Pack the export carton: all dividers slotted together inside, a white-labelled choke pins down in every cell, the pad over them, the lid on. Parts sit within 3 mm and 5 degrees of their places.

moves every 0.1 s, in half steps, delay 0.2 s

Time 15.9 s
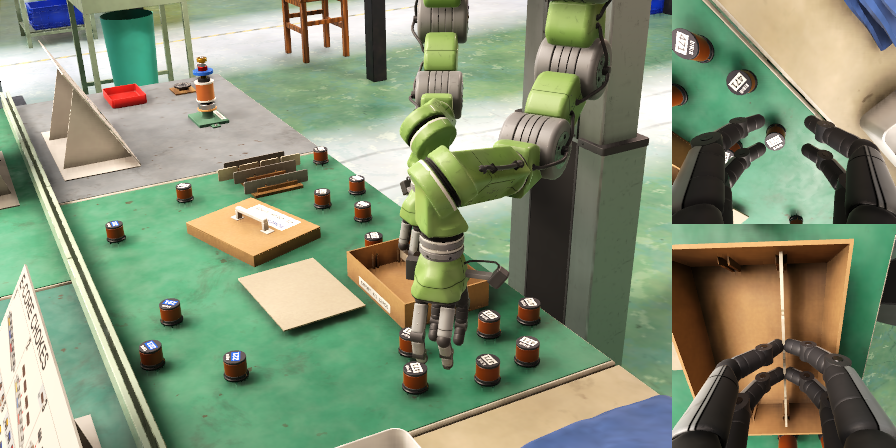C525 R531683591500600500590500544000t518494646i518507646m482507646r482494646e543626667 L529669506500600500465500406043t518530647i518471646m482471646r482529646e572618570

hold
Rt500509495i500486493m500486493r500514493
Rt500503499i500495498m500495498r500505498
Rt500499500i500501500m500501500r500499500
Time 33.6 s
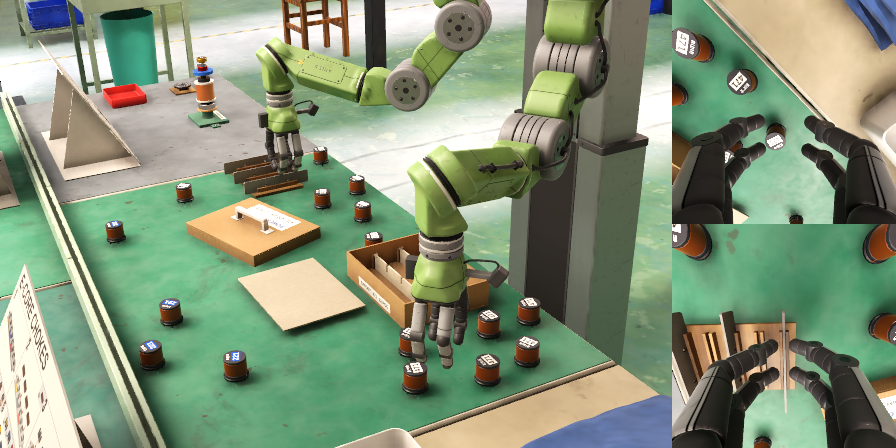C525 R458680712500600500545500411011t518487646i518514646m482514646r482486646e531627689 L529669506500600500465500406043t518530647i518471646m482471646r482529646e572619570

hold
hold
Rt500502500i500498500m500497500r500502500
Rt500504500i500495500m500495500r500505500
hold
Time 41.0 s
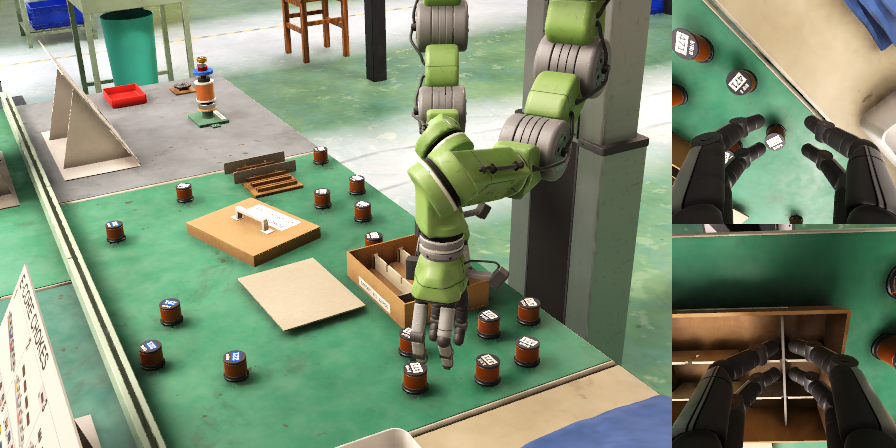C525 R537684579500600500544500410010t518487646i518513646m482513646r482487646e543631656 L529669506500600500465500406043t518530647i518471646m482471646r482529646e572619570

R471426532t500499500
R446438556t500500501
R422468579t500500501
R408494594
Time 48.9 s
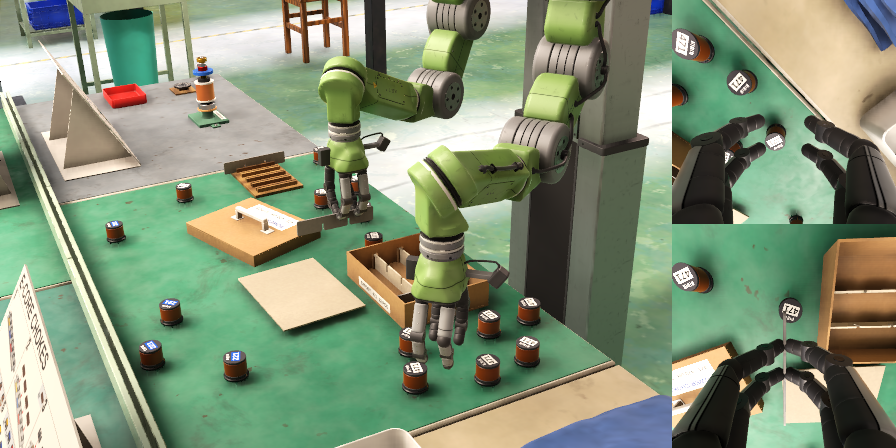C525 R498668620499600501544501410000t518495646i518508646m482507646r482494646e542629679 L529669506500600500465500406043t518530647i518471646m482471646r482529646e572620569

R603500415e499494454
R598504416
R582512430
R561516450
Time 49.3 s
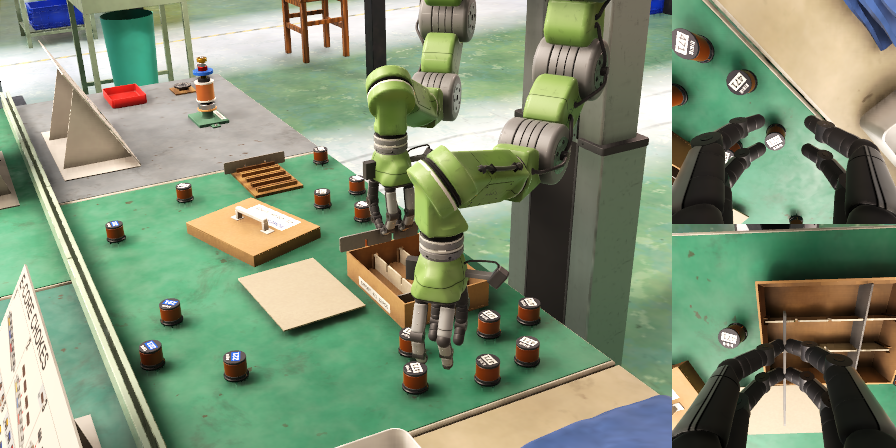C525 R518668602499600501544501410000t518495646i518508646m482507646r482494646e542628672 L529669506500600500465500406043t518530647i518471646m482471646r482529646e572620569

R533512476
R512504493
Ri500480490
hold
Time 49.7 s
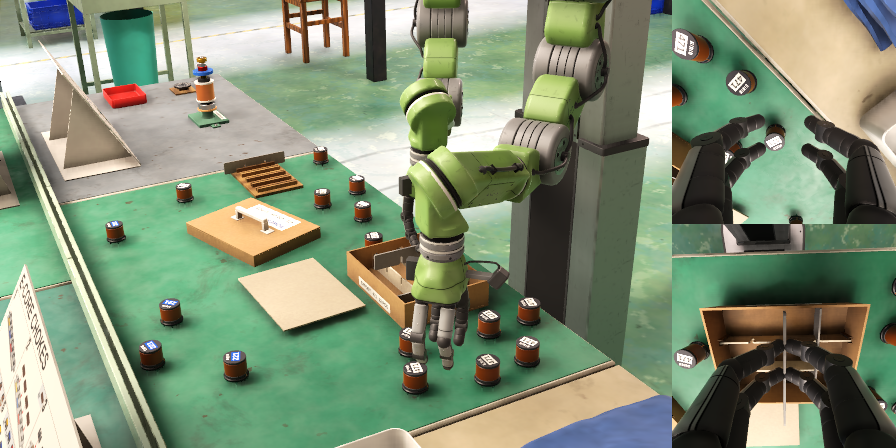C525 R531671591499600501544501410000t518495646i518508646m482507646r482494646e543629664 L529669506500600500465500406043t518530647i518471646m482471646r482529646e572620569

R499502504
R499514504500498500500
R499526504500496500500
R499534504
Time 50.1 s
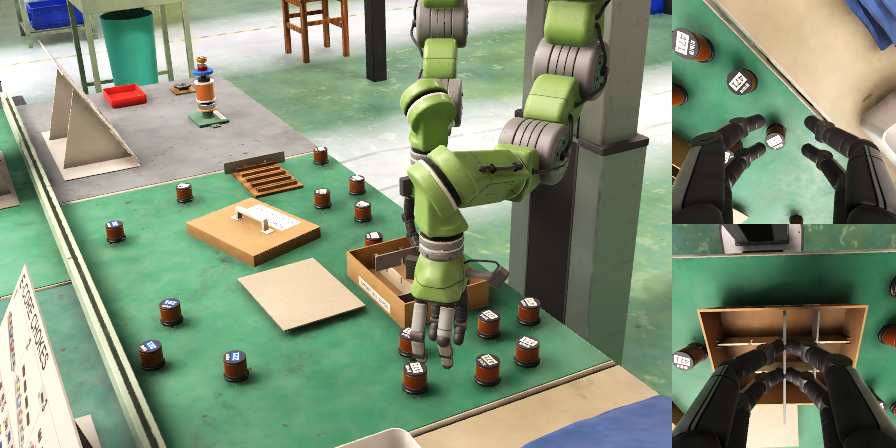C525 R531671591500600500544500410000t518495646i518508646m482507646r482494646e543629665 L529669506500600500465500406043t518530647i518471646m482471646r482529646e572620569

R499534504
R500534502
R501534502
R501530502
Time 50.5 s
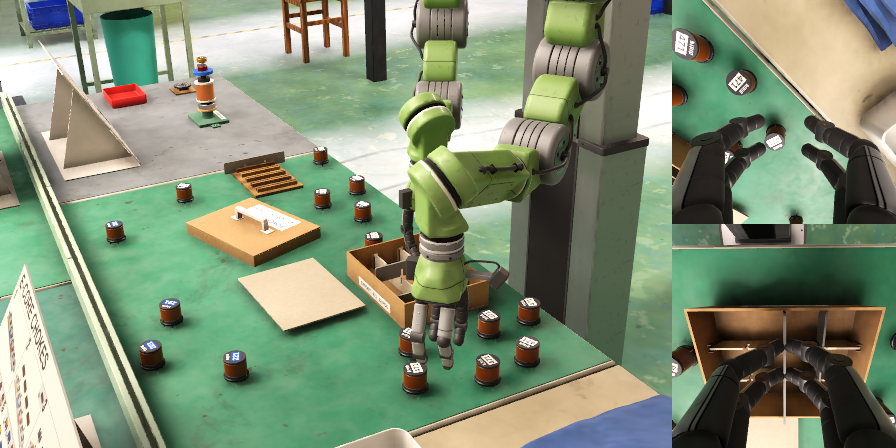C525 R531677591500600501546500411000t518495646i518508646m482507646r482494646e543631666 L529669506500600500465500406043t518530647i518471646m482471646r482529646e572620569

R501524502
R501514502
hold
hold
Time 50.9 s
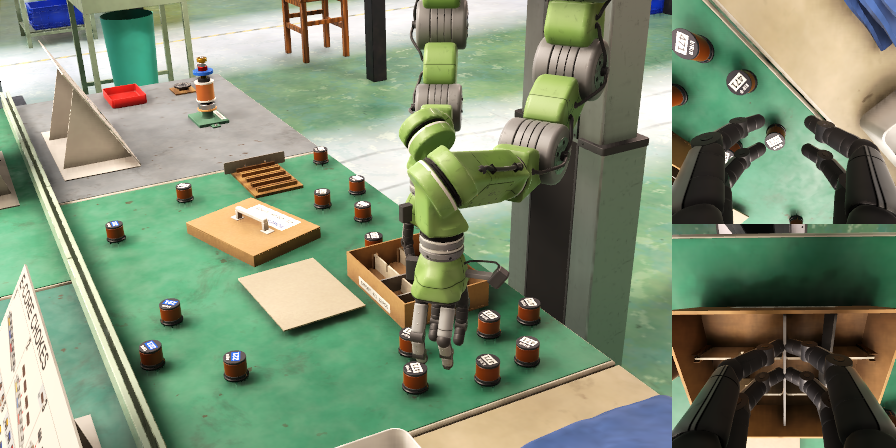C525 R531684591500600500546500411000t518495646i518508646m482507646r482494646e543632667 L529669506500600500465500406043t518530647i518471646m482471646r482529646e572620569

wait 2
Rt500507497i500489495m500490496r500509496
Rt500499500i500499500m500499500r500501500
Ri500501500m500501500r500499500
Rt500499500i500502500m500502500r500499500
Rt500499499i500502499m500502499r500498499
Rt500497500i500502500m500503500r500498500
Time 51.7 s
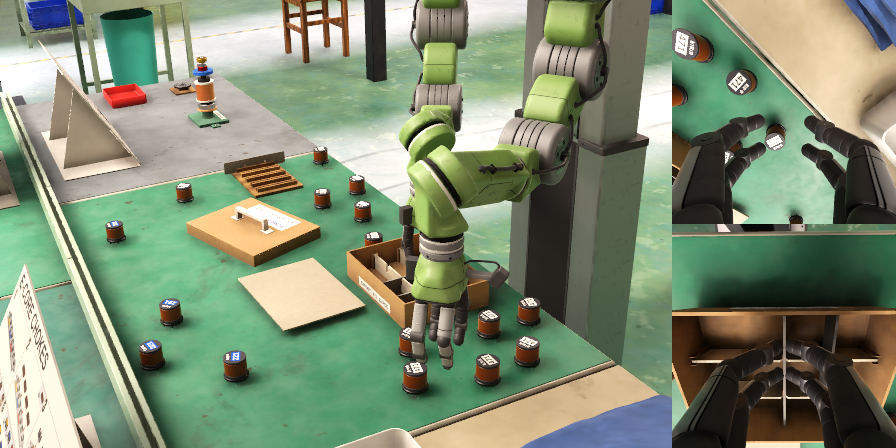C525 R531684591500600500546500411001t518493647i518509647m482509646r482492646e543633667 L529669506500600500465500406043t518530647i518471646m482471646r482529646e572620569

Rt500493500i500505500m500505500r500494500
Rt500494500i500504500
R500498502i500502500m500502500r500497500
Rt500499500
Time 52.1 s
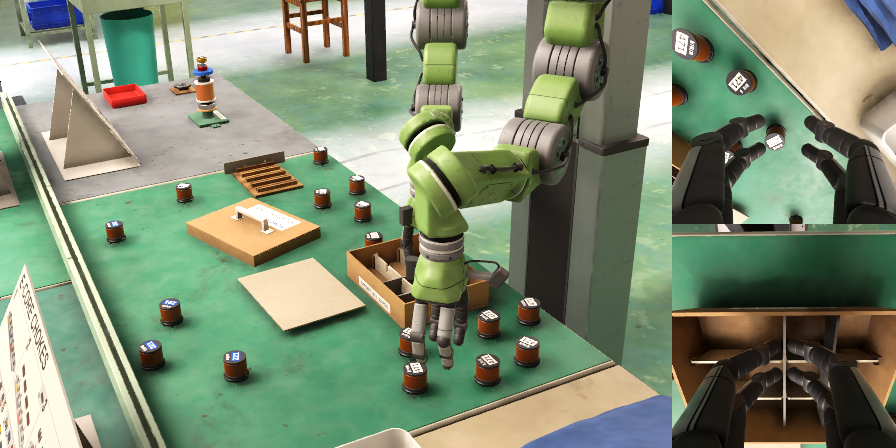C525 R531685591500600500546500411008t518488647i518513646m482512646r482489646e543633667 L529669506500600500465500406043t518530647i518471646m482471646r482529646e572620569

R500484502 L510500511498500493500
R501458502 L524502527493500480500
R489436512 L537504542487500464500
R467426533 L545504551481500452500
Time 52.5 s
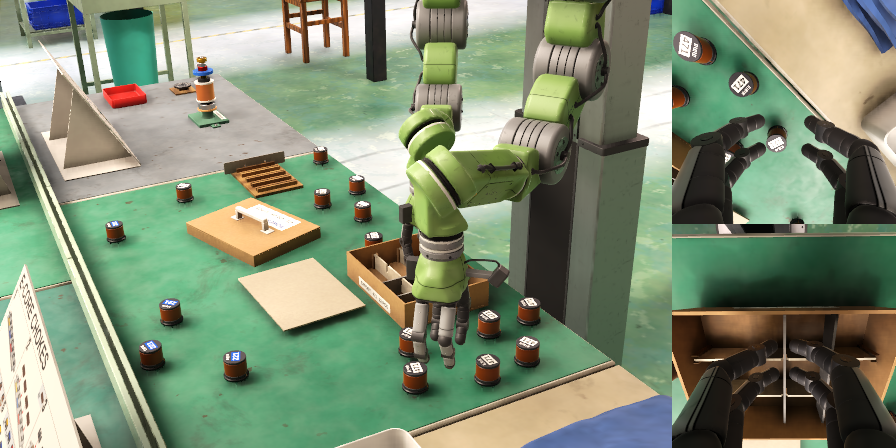C525 R531683591500600500546500411012t518486646i518514646m482514646r482486646e543633667 L531669507503600499465500406043t518530647i518471646m482471646r482529646e572620570

R440442557 L545504549481500452500
R416470577 L540502543485500461500
R400494590 L529502530490500475500
R395502593 L515502514495500486500
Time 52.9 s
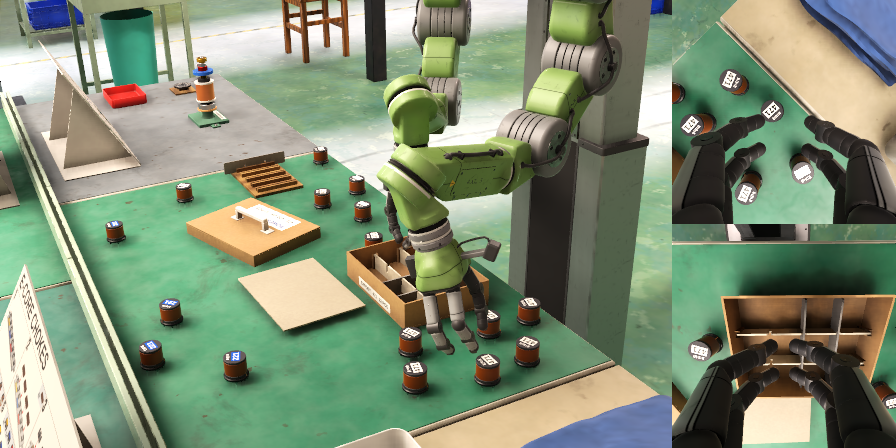C525 R522670599500600499546499411012t518486646i518514646m482514646r482486646e542630669 L540670516533594487465500406043t518530647i518471646m482471646r482529646e573620578

R395504593
R397504593
R397504595
R397502593
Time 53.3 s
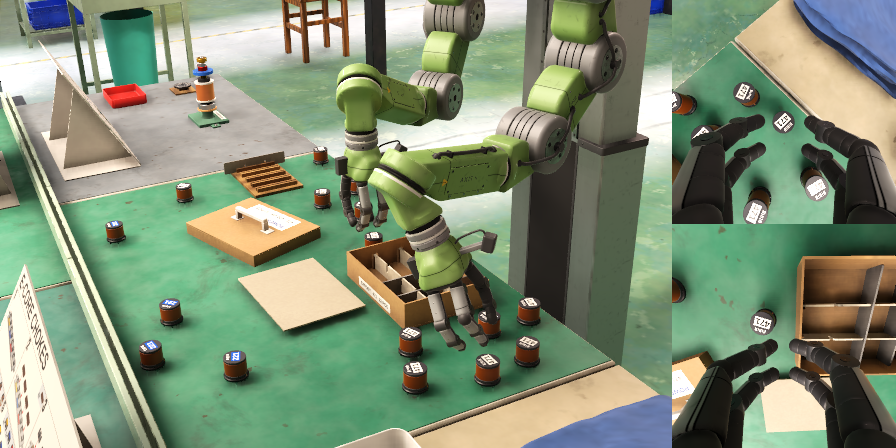C525 R501670617501600499546499411012t518486646i518514646m482514646r482486646e542629678 L543671519541590485465500406043t518530647i518471646m482471646r482529646e573620581

R397502595
R395502595
R402502599
R414502608
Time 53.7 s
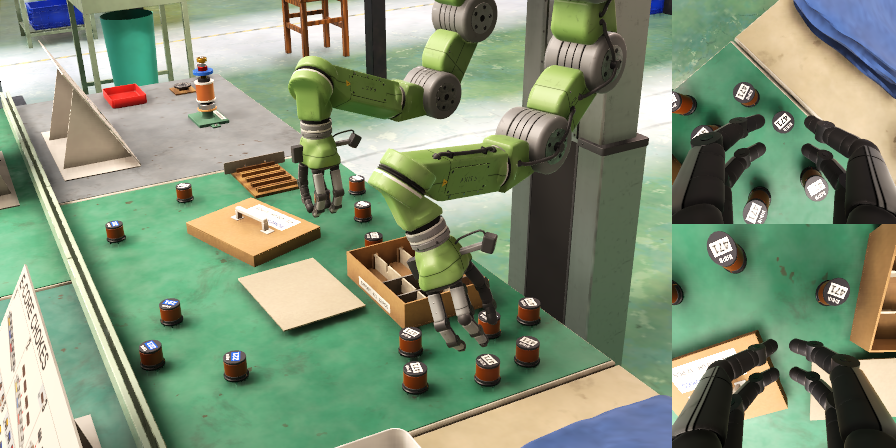C525 R480670636501600499546499411012t518486646i518514646m482514646r482486646e540628680 L543671519541590485465500406043t518530647i518471646m482471646r482529646e573620581

R433500617
R451500628
R465500636
R471500637
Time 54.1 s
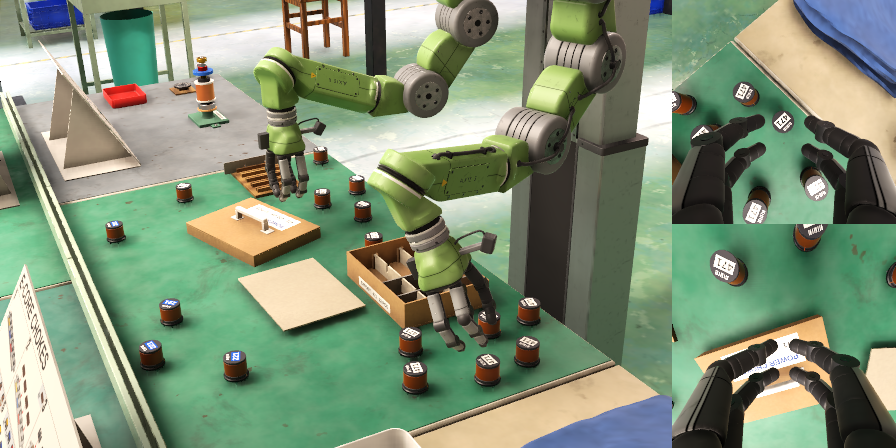C525 R463670658501600499546499411012t518486646i518514646m482514646r482486646e534627681 L543671519541590485465500406043t518530647i518471646m482471646r482529646e573620581

R470500639
R468500638
R467500636502502500500
R467500636
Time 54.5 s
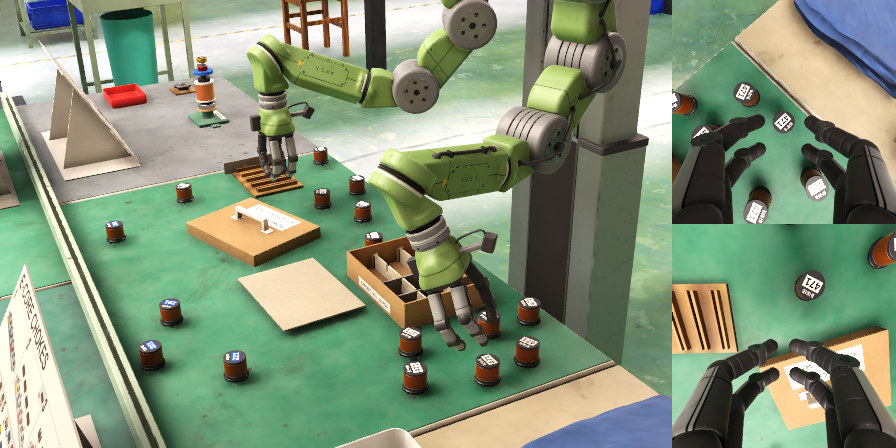C525 R456671686500600499546499411012t518486646i518514646m482514646r482486646e532626684 L543671519541590485465500406043t518530647i518471646m482471646r482529646e573620581

R469500637
R470500639
R471500637
R469500637
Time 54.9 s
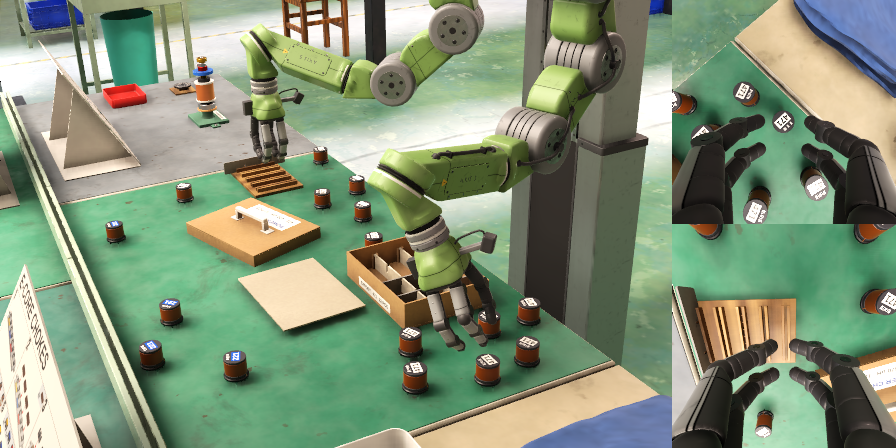C525 R449671713500600499545499411012t518486646i518514646m482514646r482486646e523624691 L543671519541590485465500406043t518530647i518471646m482471646r482529646e573620581

R473498621
R479498598
R487498565
hold
